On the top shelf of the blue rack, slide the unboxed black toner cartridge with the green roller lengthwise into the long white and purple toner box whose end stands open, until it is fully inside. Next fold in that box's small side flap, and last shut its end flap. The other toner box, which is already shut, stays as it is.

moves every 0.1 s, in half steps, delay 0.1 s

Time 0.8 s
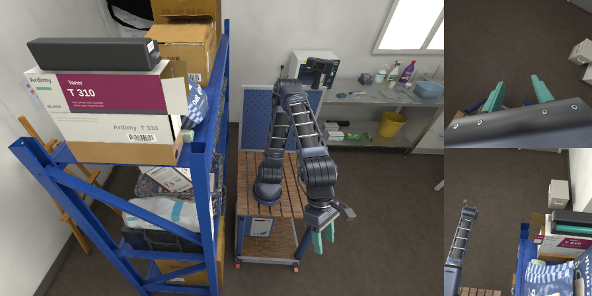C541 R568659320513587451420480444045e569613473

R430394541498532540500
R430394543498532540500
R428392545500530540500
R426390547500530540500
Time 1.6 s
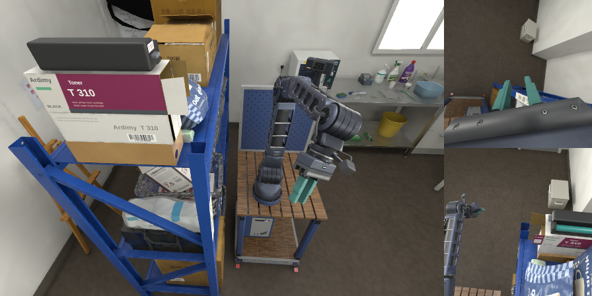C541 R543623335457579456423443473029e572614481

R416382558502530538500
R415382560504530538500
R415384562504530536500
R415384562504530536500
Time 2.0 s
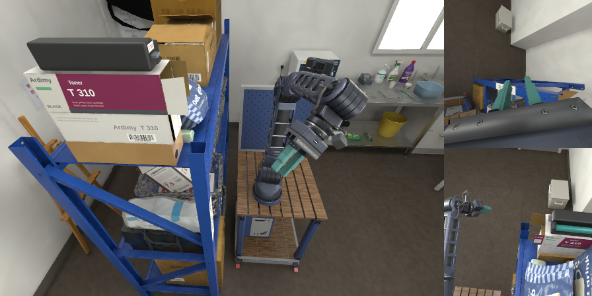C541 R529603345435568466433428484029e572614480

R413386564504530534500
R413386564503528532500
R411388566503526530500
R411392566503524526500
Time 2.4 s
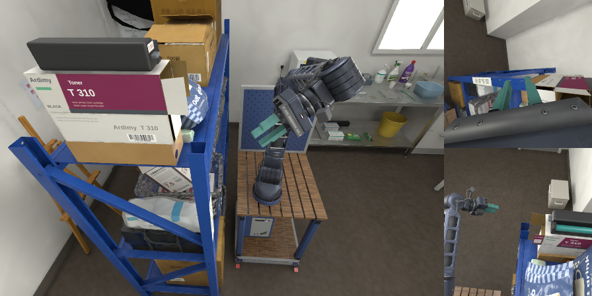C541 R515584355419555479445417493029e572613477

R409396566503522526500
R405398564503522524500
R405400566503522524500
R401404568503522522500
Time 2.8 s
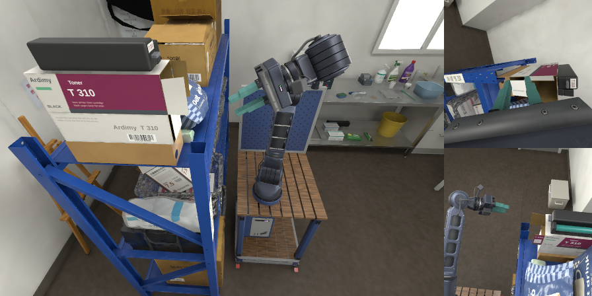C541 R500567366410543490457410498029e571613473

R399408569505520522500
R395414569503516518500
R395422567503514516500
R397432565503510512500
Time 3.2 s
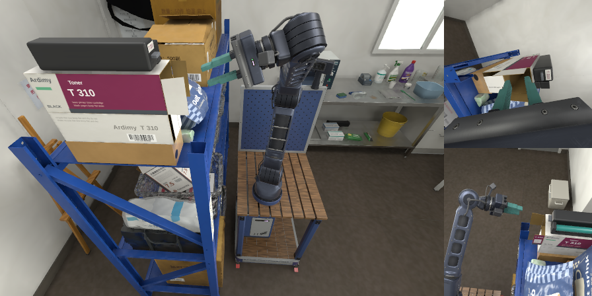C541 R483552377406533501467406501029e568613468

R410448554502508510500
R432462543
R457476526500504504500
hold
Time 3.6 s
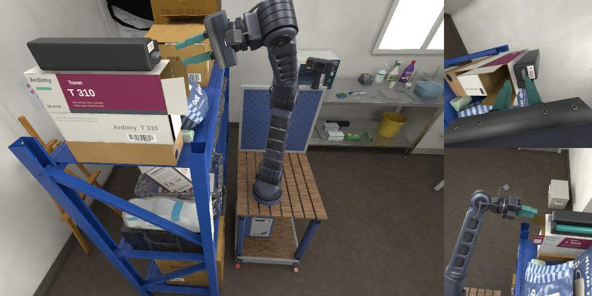C541 R468543386404528506472404501029e565614464

hold
hold
hold
R490502502500500508500
R482504507501500516500
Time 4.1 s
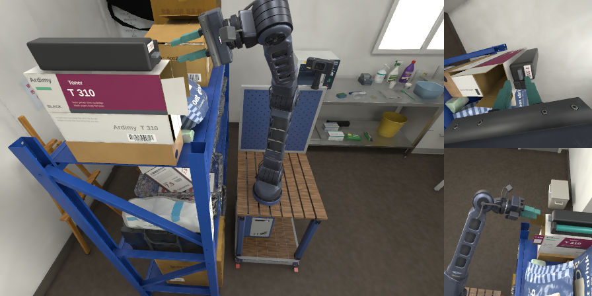C541 R467542387404528507472404502029e564614463

R474508511501500524500
R472508511501500526500
R468510511503500526500
R466508512503500526500
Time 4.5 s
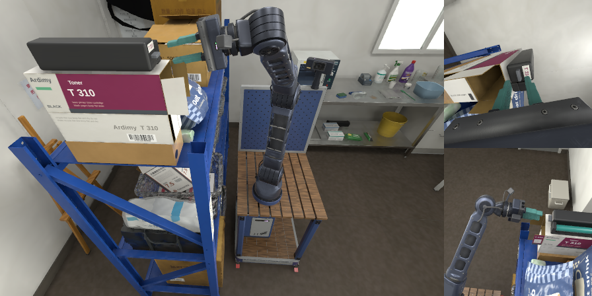C541 R463543388402517507483401501029e567613469

R462506510503500522500
R458504508501500518500
R456502504501500512500
R462500504500500508500
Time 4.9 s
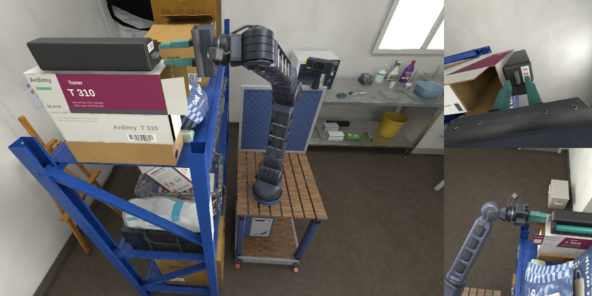C541 R457545390400504507496400500029e569613474

R474500503500500506500
hold
hold
hold
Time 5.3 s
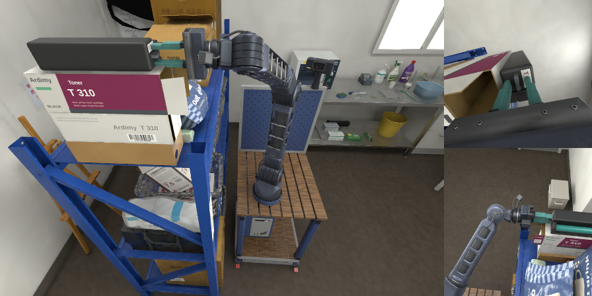C541 R452545390400500507500400500029e568613473

hold
R500498500500500500472
hold
hold
hold
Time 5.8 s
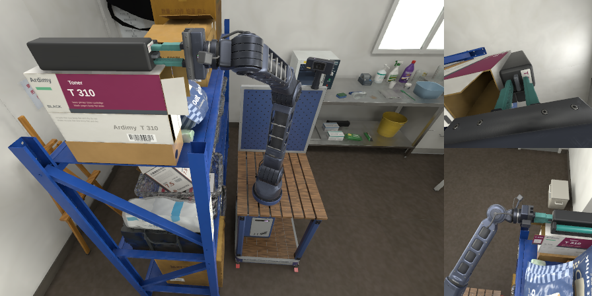C541 R452545390400500507500400500012e568613473

R502500500
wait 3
R516494499
R532490497
R552490494
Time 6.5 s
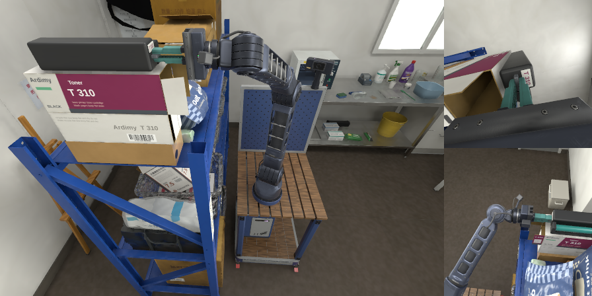C541 R453545390400500507500400500008e568613473

R562492493
R568494493
R570494493
R568496491
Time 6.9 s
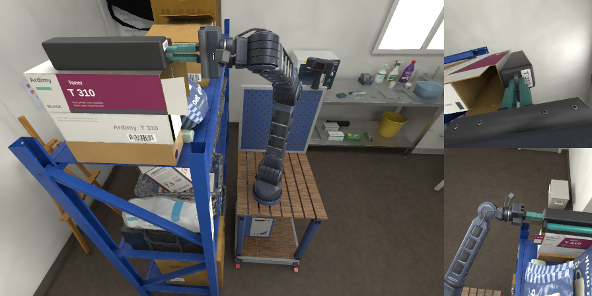C541 R463544389400501508499400500008e570613476

R562500491
R552502496
R542506496
R526504499
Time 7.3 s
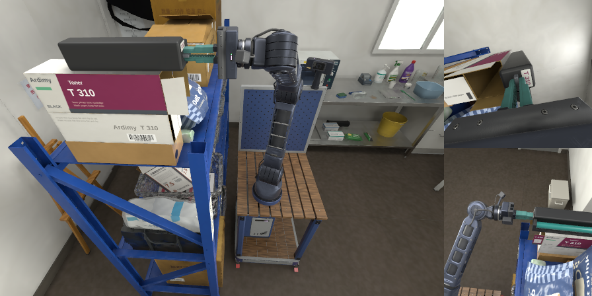C541 R473544388400500507500400500008e572614479

hold
R504500500
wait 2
R502500500500500500540
R502500500500500500540
R500500500500500500540
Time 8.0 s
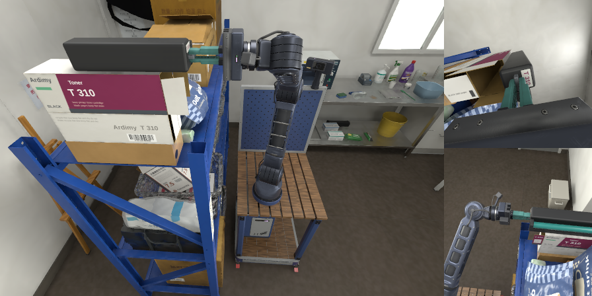C541 R475545388400500507500400500008e573614480

R500500500500500500540
R500500500500500500540
R500500500500500500540
R500500500500500500540
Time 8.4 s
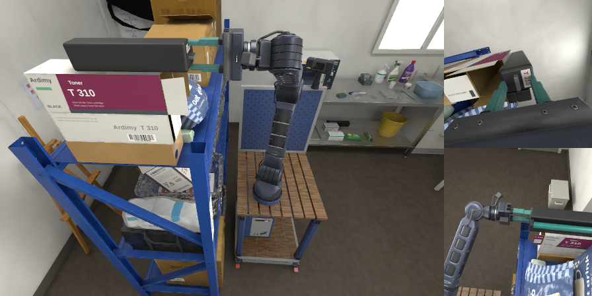C541 R475545388400500507500400500048e573614481

R500500500500500500540
R500500500500500500540
R500500500500500500527
hold
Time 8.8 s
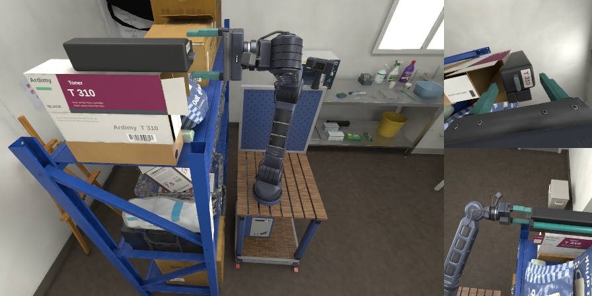C541 R475545388400500507500400500088e573614481

hold
hold
hold
R488498501
R468498501
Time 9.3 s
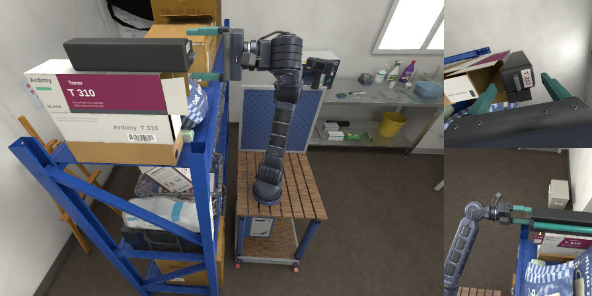C541 R475545388400500507500400500094e573614481

R446498504
R434500505
R434498505
R442498507
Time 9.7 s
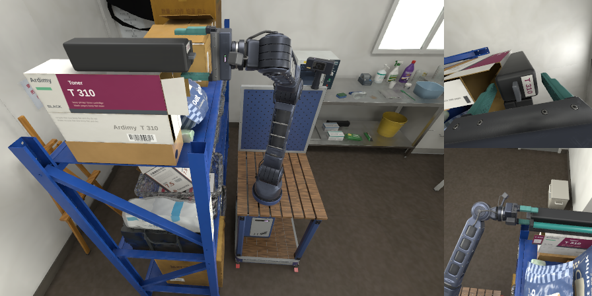C541 R467545388400500507500400500094e572614478

R458498506
hold
R490500500
hold
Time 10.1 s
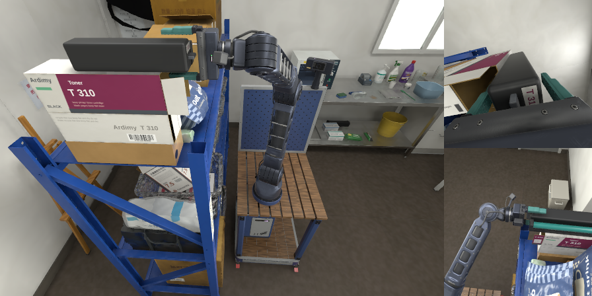C541 R460545389400500507500400500094e570613476

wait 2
R500500498500500500460
R500500498500500500460
R500500500500500500460
R502498500500500500460
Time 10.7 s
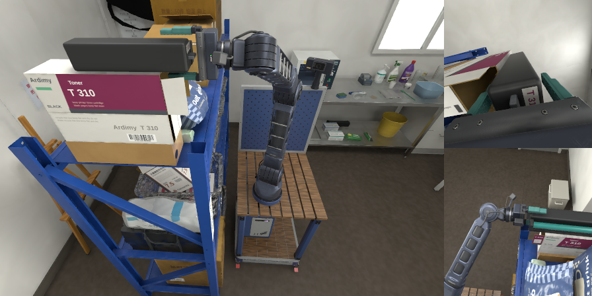C541 R460545389400500507500400500086e570613476

R502498502500500500460
R500500500500500500490
R504498500500500500490
R516484499500500504490
R534472498500500508500
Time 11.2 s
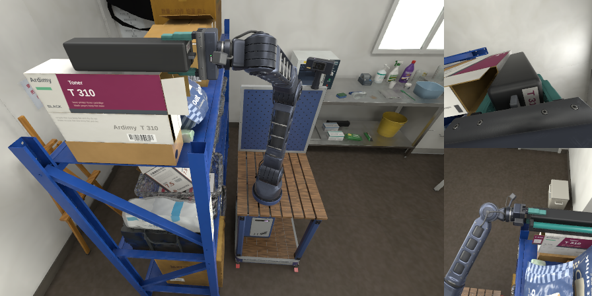C541 R460545389400500507500400500070e570613476

R558468497
R572474495
R572482495
R558486495500498508500
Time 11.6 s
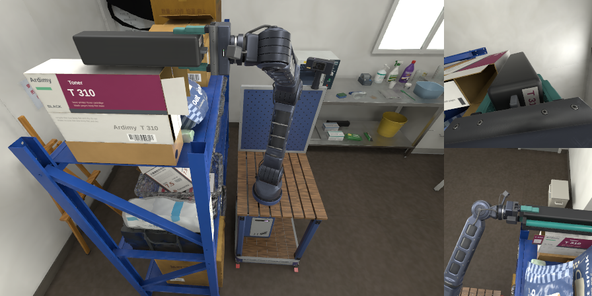C541 R469541388400499508501400500070e571613476

R538490496
hold
hold
hold
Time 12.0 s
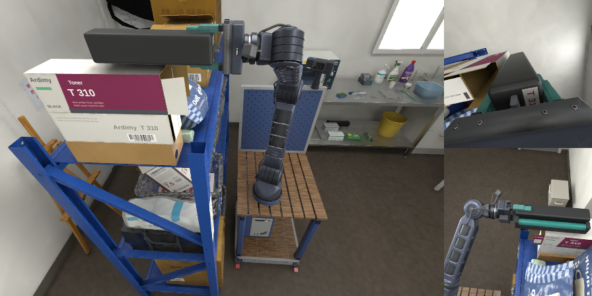C541 R475540387400498507502400500070e572614479

R500494502502500508500
hold
hold
R500494502500500508500
hold
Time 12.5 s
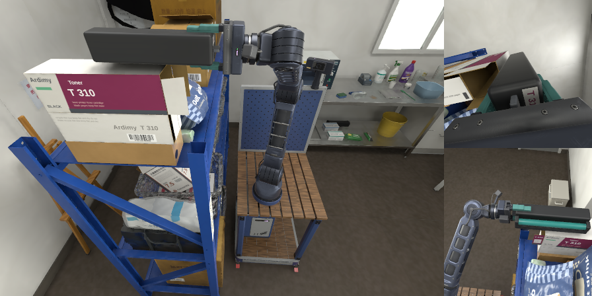C541 R475540388400497507503400500070e572614479

hold
R500496500
R514496497
R538496496
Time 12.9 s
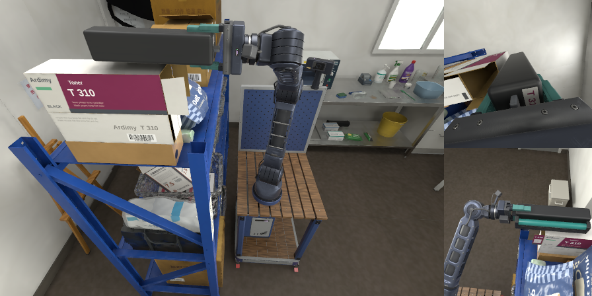C541 R475540388400496507504400500070e573614479

R570496495
R600496494
R622496491
R634494490
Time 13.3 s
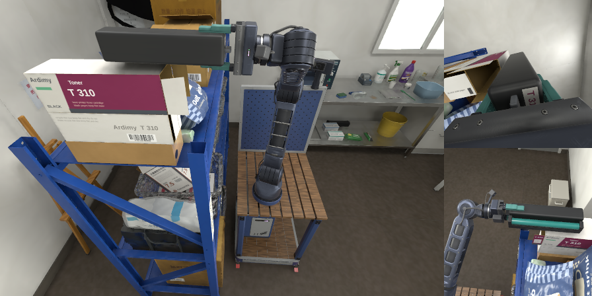C541 R484540387400497507503400500070e574614481

R640494490
R640494488
R638506488
R630522488
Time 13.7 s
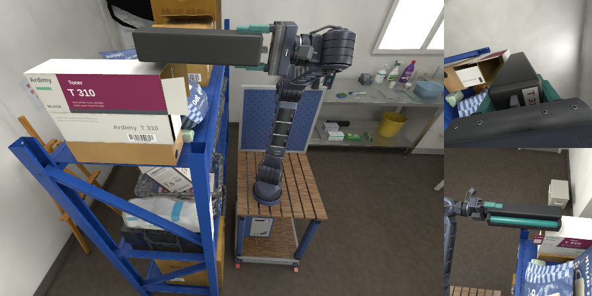C541 R507540386400497508503400500070e576614483

R606554491
R570588495
R532610499500500504500
R504616502
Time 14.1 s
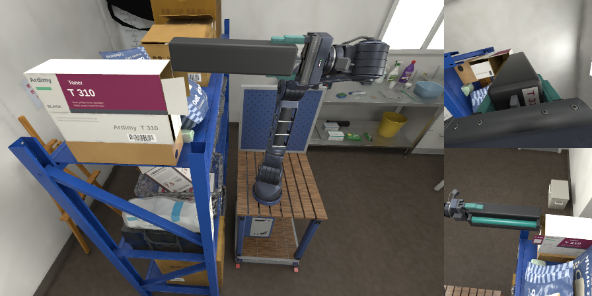C541 R525548384400496507504400500070e578615487

R488602501
R480576503
R480546503
R486522501502500506500
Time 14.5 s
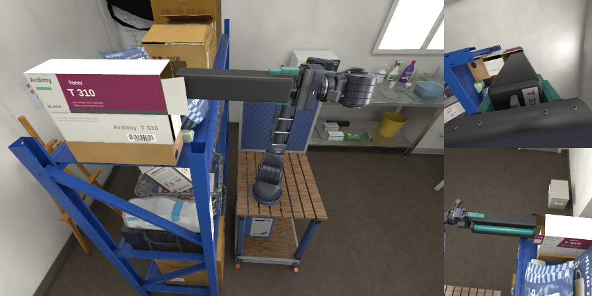C541 R525566384400497507503400500070e581616496

hold
hold
hold
hold
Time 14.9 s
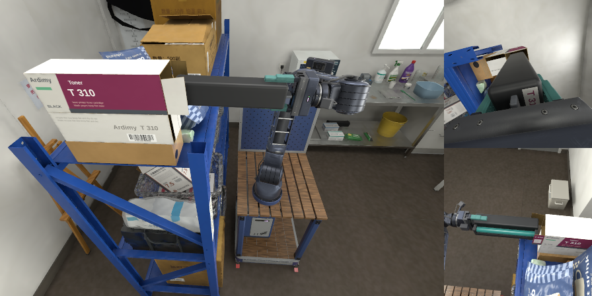C541 R523569384400497507503400500070e581616497

hold
hold
R502492502
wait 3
R500496500
hold
R496496500
R480498501
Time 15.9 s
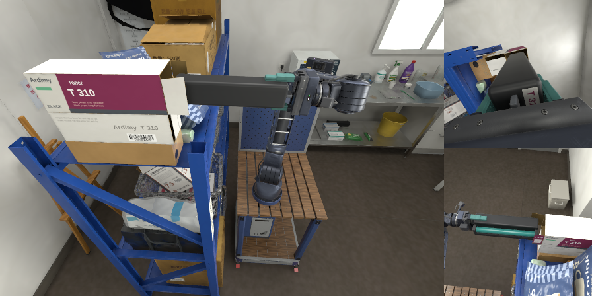C541 R523569384400497507503400500070e581616497

R458500504500500504500
R434500505
R418500508500502502500
R406500508
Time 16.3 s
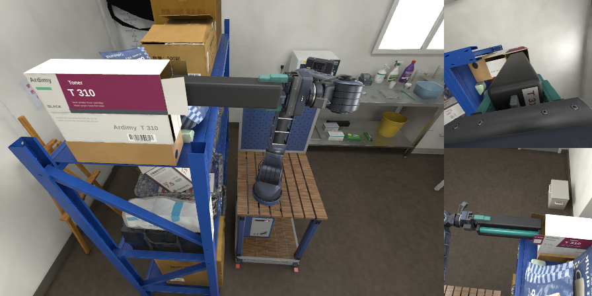C541 R518569385400498507502400500070e581616497

R398500509
R394498509
R394498511
R394498511
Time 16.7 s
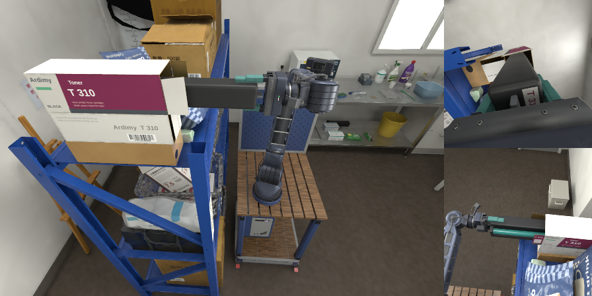C541 R501570386400499507501400500070e580616497

R394498511
R392500509500500504500
R394500509
R398500509
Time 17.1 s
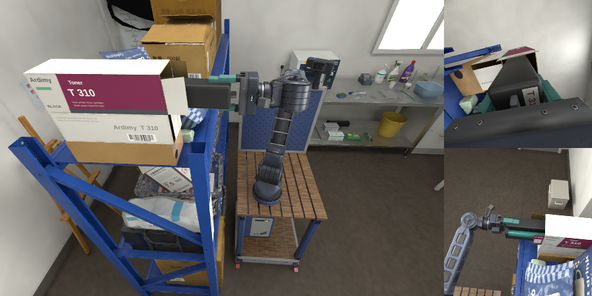C541 R484570387400499507501400500070e579616494

R408502508500502504500
R420504508
R434506505
R448506504
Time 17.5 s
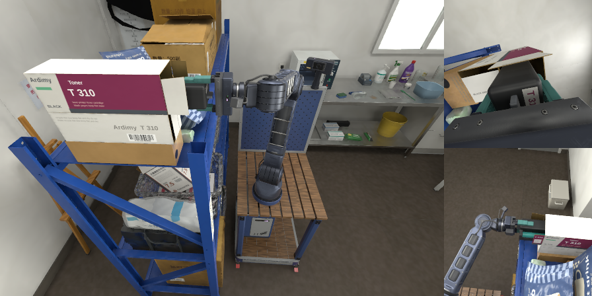C541 R468571388400500507500400500070e577615490

R460504504
R476500503
R488498503
hold
